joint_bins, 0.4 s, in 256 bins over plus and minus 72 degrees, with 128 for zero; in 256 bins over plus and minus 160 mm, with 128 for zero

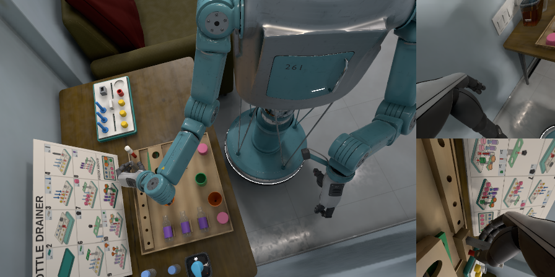R joints 23 9 24 78 -58 -101 25, 305 -551 821, -75 -16 -64, 21 -98 0, 22, tips 15 28 124, 24 65 125, 6 65 125. L joints 37 8 -48 107 14 -108 51, 420 37 881, -28 0 -96, -96 0 28, 96, tips 15 12 123, 21 -106 124, 4 -106 125. Torso joints 329. Base. Camera 592 -231 1717, -39 -6 -92, 1 100 -7

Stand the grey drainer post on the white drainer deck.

128 128 128 127 128 128 128 42 128 132 128 128 125 128 128 125 128 128 128 128 128 128 128 128 255 128 128 128 128 128 128 128 128 128 128 128 128 128
